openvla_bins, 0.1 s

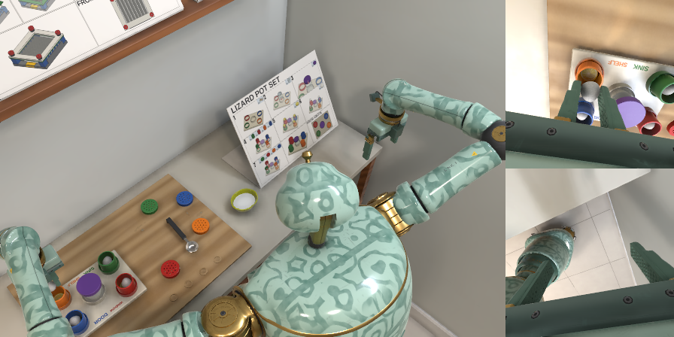R 390 -66 1379, 0 65 76, 81 -44 38, 110. L -523 301 1164, 0 64 77, 76 -50 41, 26. Base. Camera 1199, 0 -64 -77

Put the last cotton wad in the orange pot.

128 128 128 128 128 128 255 128 129 129 128 128 128 53 128 128 128
